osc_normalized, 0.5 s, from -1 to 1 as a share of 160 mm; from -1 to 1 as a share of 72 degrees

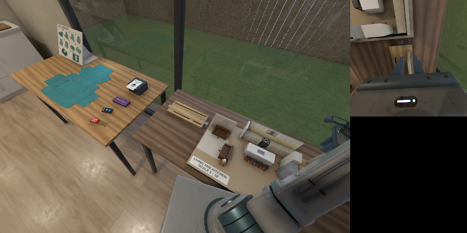R 491 -408 178, 0 0 -100, 96 -26 0, 24. Base. Camera -4 172 776, 60 19 -78, 30 -95 0

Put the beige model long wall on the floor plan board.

[-0.104, -0.320, -0.089, 0.000, 0.000, 0.000, 0.56, 0.000, 0.000, 0.000]
